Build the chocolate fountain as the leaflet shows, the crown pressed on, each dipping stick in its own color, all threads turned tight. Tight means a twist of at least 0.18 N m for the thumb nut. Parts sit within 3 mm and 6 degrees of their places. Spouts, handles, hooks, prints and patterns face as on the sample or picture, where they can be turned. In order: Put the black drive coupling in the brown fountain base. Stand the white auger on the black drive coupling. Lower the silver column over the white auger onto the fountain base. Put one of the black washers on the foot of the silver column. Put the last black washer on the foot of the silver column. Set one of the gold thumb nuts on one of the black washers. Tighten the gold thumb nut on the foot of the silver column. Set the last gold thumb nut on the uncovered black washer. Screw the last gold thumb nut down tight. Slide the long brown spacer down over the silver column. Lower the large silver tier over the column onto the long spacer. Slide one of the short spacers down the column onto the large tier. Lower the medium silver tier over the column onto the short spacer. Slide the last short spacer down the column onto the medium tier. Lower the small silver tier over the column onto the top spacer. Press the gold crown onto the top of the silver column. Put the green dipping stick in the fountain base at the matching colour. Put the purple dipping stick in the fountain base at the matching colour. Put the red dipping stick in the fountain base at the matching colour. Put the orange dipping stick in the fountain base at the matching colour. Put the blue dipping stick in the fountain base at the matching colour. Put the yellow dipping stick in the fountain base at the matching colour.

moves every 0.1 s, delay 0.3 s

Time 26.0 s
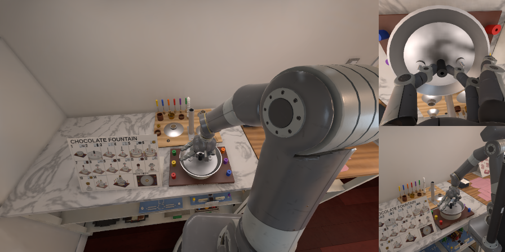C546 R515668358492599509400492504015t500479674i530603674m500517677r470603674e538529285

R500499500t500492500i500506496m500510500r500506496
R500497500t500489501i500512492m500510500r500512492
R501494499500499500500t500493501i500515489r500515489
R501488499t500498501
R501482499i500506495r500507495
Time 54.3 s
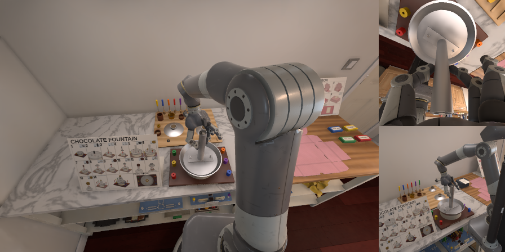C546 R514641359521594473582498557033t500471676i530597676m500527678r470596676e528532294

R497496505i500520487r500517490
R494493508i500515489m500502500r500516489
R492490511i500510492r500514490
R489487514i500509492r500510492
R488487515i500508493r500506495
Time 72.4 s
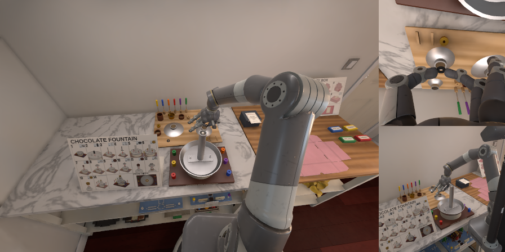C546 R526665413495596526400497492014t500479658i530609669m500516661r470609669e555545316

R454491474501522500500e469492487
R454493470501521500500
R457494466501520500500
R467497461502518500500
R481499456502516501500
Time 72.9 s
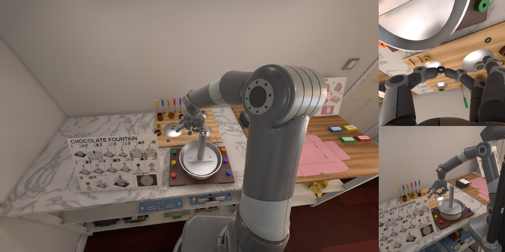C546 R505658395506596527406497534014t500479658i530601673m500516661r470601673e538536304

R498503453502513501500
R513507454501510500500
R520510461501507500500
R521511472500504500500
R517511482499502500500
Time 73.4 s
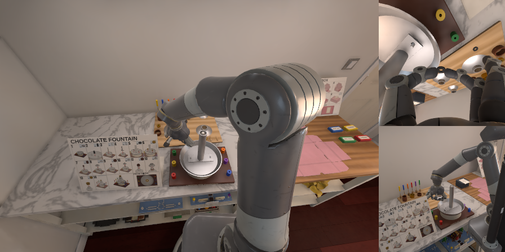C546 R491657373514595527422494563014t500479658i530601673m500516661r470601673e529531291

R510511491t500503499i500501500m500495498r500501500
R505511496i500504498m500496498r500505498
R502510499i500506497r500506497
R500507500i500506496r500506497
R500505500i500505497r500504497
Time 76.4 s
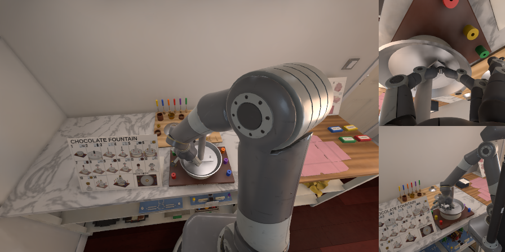C546 R500672358517595527427494568014t500478658i530610668m500516661r470610668e528531290

Ri500511492r500510492
Ri500510492r500510492
Ri500507494m500501499r500507494
Rr500505496
R500499500i500503498
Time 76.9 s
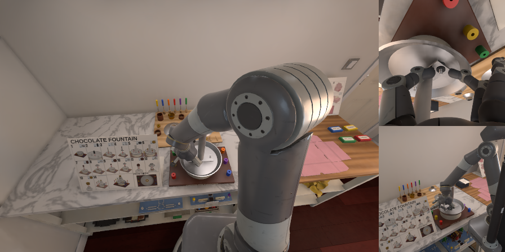C546 R500672358517595527427494568028t500473658i530618662m500525661r470618662e528531290

R500496499
R499490497
R497483495
R494476496500502501500
R491469500500505502500
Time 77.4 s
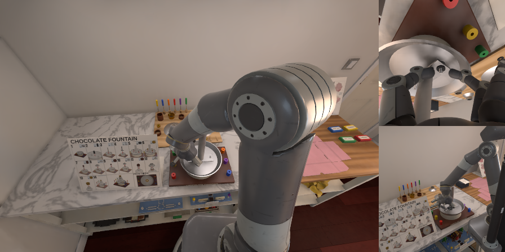C546 R500671358517595527427494568029t500472658i530625657m500525660r470625657e529531289

R488467507500510503500
R485470515499516504500
R483477520499520505500
R484484521499521506500
R486489519499521506500
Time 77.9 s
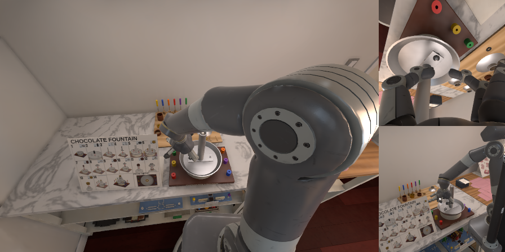C546 R495656359516595525436490576029t500472658i530625657m500525660r470625657e531528280

R487493518499521506500
R487496519499521505500
R487498519499521505500
R488500517500521505500
R489501516500522504500
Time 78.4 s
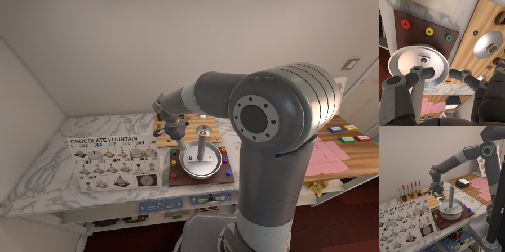C546 R487648369514598517473487596029t500472658i530625657m500525660r470625657e529530288

R489503516499522504500
R490505517498521504500
R491506516498521503500
R490507515499522503500
R490508515499522503500
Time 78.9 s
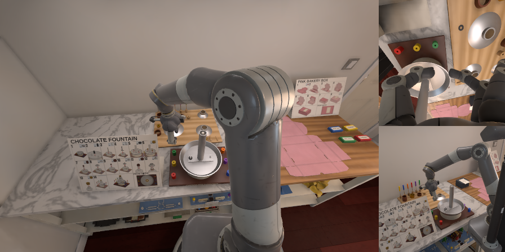C546 R480649379512599509516489598029t500472658i530625657m500525660r470625657e524535299

R491509515499521502500
R491510514498521502500
R490511514498521502500
R492512514498522501500
R492514514498522501500
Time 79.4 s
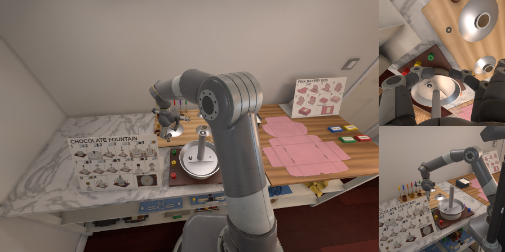C546 R475654387509600501556494583029t500472658i530625657m500525660r470625657e519543310

R491515514498521501500
R491517514498521500500
R491519514498522499500e491522519
R490522514498522500500
R491525515498519500500
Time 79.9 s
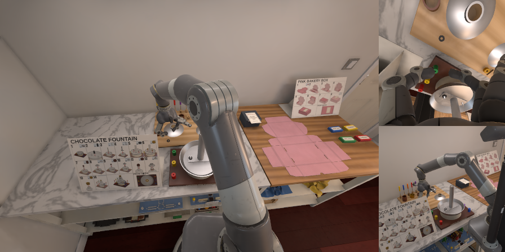C546 R470661395506600493585498552029t500472658i530625657m500525660r470625657e513552321

R492527513498516499500
R494526511499512499500
R495522508500507500500
R498517504500504501500
R499513501
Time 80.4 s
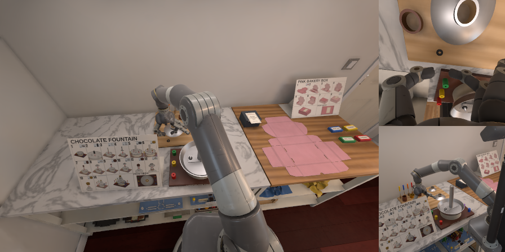C546 R465675402505599486598498517029t500472658i530625657m500525660r470625657e507567331

R500509501
R500506500
R500503500
hold
hold
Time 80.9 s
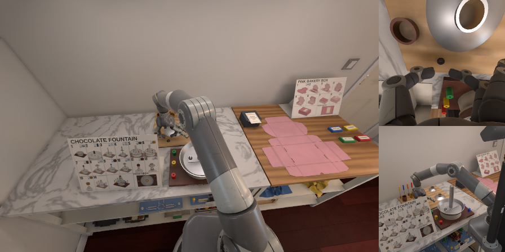C546 R464683404504599486599498512029t500472658i530625657m500525660r470625657e505574335

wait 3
R500504500
R500508500
R501512500501499499500
R501514500
R500513499
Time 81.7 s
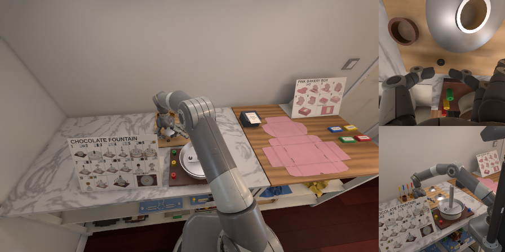C546 R464685404503599486599498512029t500472658i530625657m500525660r470625657e504574335

R500510500
R500506500
R500504500
R500503500
hold
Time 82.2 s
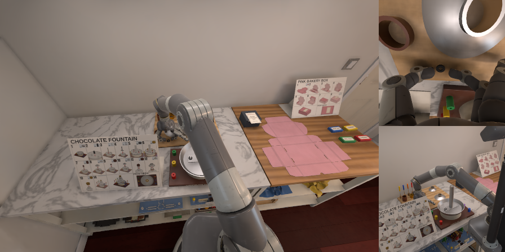C546 R464691404504599486599497513029t500472658i530625657m500525660r470625657e503577336

hold
R500501500
Rt500501500
hold
R501501500
R501501500
hold
Rt500504500m500496500
Rm500495500
Rt500504500
Rt500503500m500495500
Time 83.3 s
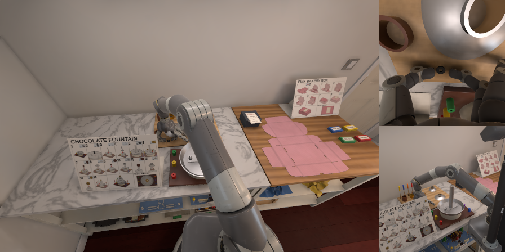C546 R464692404504599487599498513029t500473658i530625657m500525660r470625657e503578337

Rt500503500m500495500
Rm500495500
Rt500503500m500495500
Rt500503500m500495500
Rt500501500m500498499
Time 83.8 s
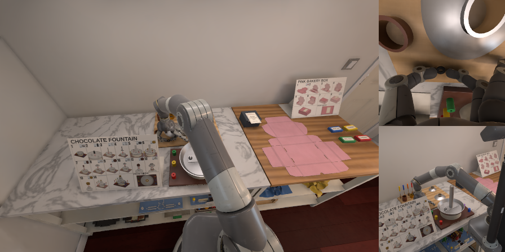C546 R464692404504599487599497513017t500478657i530625657m500518660r470625657e503578337

R500501500t500502499i500496503m500496497r500494505
Ri500492506r500493506
Rt500503499i500493506m500494498r500492506
Ri500492506m500494498r500492506
Ri500492506r500492506
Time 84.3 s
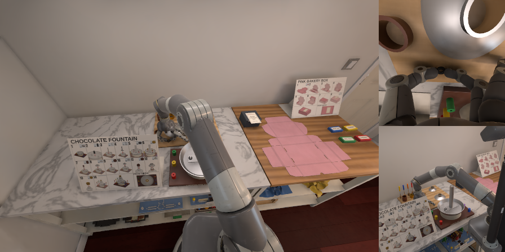C546 R464692404504599487599497513013t500479658i530624658m500515660r470623658e503578337

Ri500492506r500492505
Ri500492506r500492505
R499499500r500492505
R499496500r500493504
R499491499i500492506r500494504
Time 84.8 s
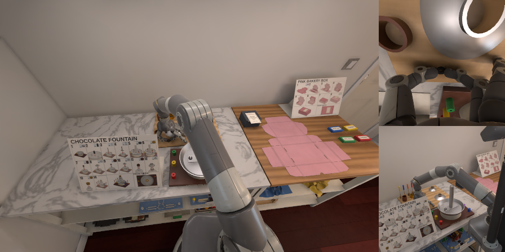C546 R464692404505599487599497513013t500479658i530618663m500515660r470611667e503578337

R500486499i500492505r500496502
R503478498499501501500
R507470496499502501500
R514462492499504501500i500495502
R521457488499507501500
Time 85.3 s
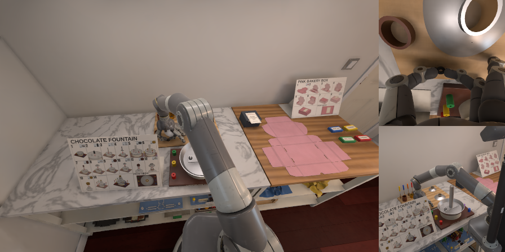C546 R464688404505599487599497513013t500479658i530609669m500515660r470601673e503576336

R529457485498511501500i500495503
R535459483497514501500
R540463481497517500500e527469478
R544468480496519500500e527472478
R548474480495520501500
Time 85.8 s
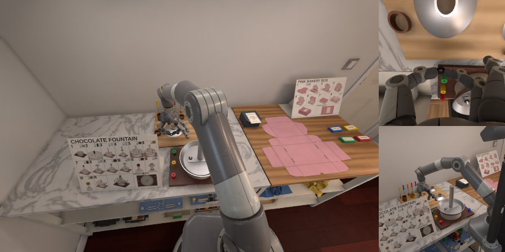C546 R473668399501599485600499502013t500479658i530602673m500515660r470600674e511560327

R550479479494521500500
R551485476494520500500
R551490473494520500500
R549496469494519499500
R545503465494516499500
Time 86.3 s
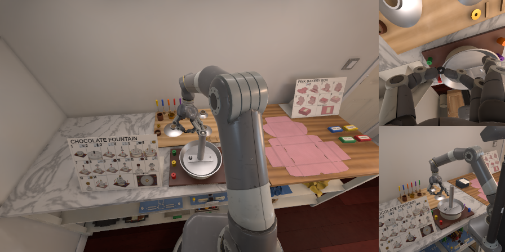C546 R497651387493598480594500466013t500479658i530600674m500515660r470600674e525544314

R538512461495513499500
R532520462496511499500
R523524470497507499500
R514526480498504499500
R506524489
